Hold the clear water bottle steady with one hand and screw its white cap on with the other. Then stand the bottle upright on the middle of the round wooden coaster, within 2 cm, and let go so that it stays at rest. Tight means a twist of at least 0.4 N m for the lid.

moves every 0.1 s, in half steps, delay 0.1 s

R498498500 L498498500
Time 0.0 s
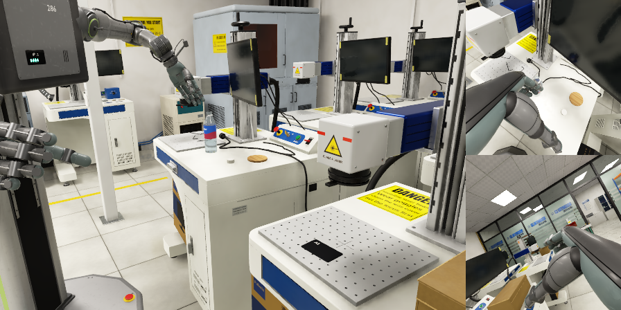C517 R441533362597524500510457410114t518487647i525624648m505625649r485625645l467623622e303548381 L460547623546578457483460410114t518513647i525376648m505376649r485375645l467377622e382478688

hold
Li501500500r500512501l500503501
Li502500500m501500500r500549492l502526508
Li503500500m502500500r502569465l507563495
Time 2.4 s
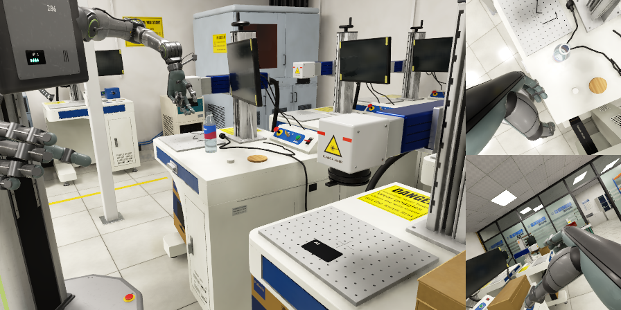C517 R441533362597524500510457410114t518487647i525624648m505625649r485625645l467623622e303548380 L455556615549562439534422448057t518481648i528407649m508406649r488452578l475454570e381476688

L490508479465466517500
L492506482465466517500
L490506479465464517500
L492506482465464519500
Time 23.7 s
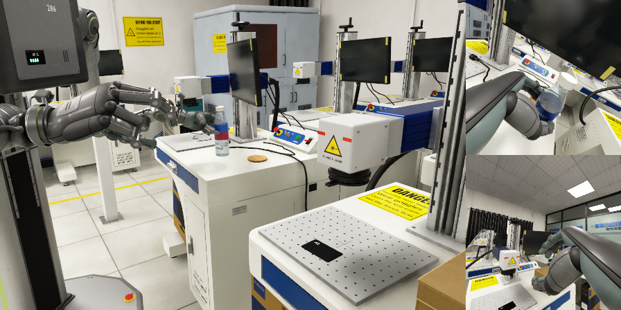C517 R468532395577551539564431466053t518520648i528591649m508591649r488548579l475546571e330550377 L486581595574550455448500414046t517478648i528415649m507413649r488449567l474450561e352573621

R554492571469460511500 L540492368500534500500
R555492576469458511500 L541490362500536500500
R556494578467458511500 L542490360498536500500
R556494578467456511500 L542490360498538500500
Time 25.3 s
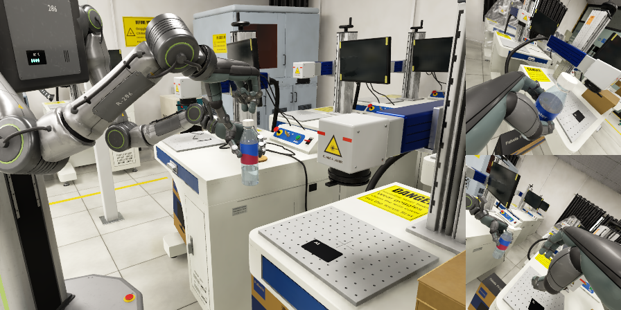C517 R502535439523591534563460567053t518520648i528591649m508591649r488548579l475546571e407539405 L510577507525550417404501471046t517478648i528415649m507413649r488449567l474450561e395576568

R555508582467460511500 L544490358500536500500
R555508582467460511500 L543492362500534500500
R553510582467460511500 L538492377500530502500
R551510581469460511500 L531492398500526502500
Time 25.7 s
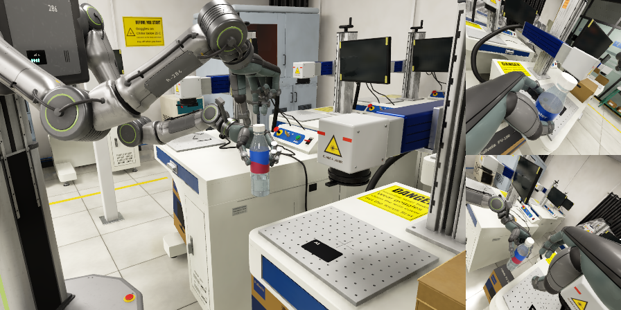C517 R512538453509598519546479587053t518520648i528591649m508591649r488548579l475546571e424527420 L518576481506550414400501493046t517478648i528415649m507413649r488449567l474450561e410568558

R543508573472464508500 L520492431500518500500
R534506561476470507500 L510494463
R521502542483480504500
hold
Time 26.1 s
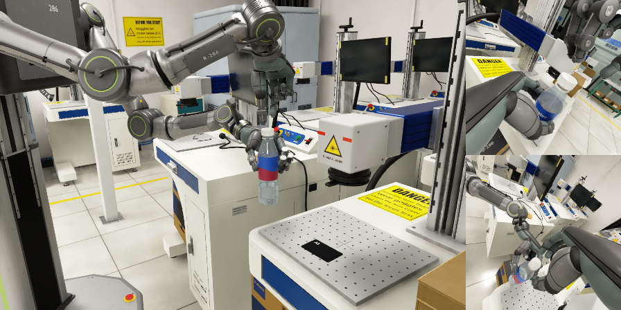C517 R520540462501600506529494595053t518520648i528591649m508591649r488548579l475546571e436510434 L521576468496550413400500505046t517478648i528415649m507413649r488449567l474450561e420561552

hold
hold
hold
hold
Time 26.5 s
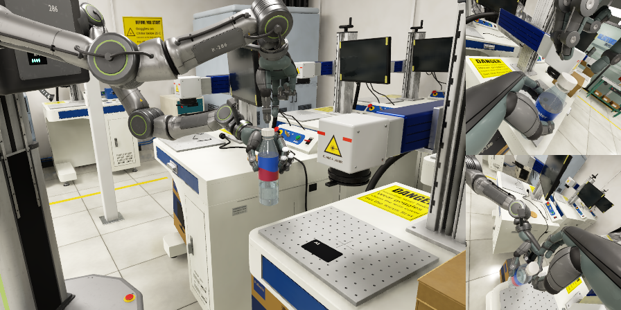C517 R522540466499600500523500597053t518520648i528591649m508591649r488548579l475546571e439505438 L522576467495550414400501506046t517478648i528415649m507413649r488449567l474450561e421560552

hold
hold
hold
R491496502
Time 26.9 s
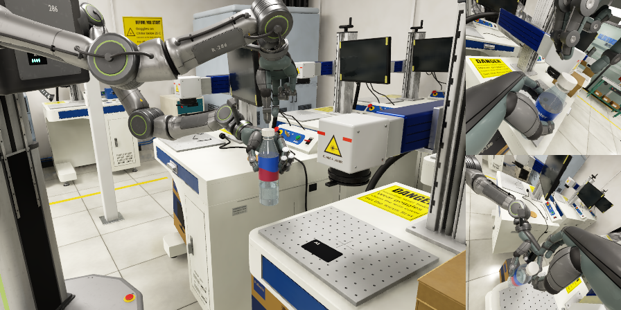C517 R522540466500600500523500597053t518520648i528591649m508591649r488548579l475546571e439505438 L522576467495550414400500506046t517478648i528415649m507413649r488449567l474450561e421560552

hold
hold
hold
hold
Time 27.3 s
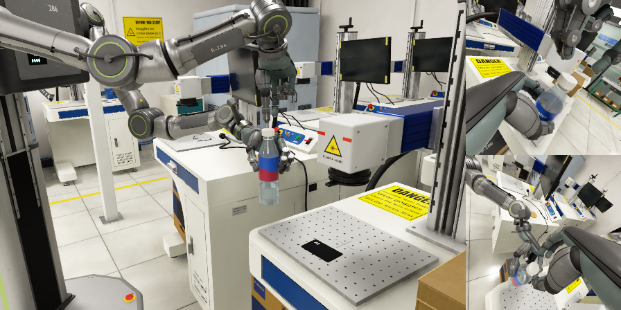C517 R521540466500600500523500597053t518520648i528591649m508591649r488548579l475546571e438506438 L522576467495550414400500506046t517478648i528415649m507413649r488449567l474450561e421560552

R495512505500494500500t500503500i500497500m500497500
R492528506500486500500t500506500i500495500m500495500 L496496501502500502500
R492540506500482500500i500495500m500495500 L495496503
R493542505500480498500t500505500i500495500m500495500 L495496503503500503500
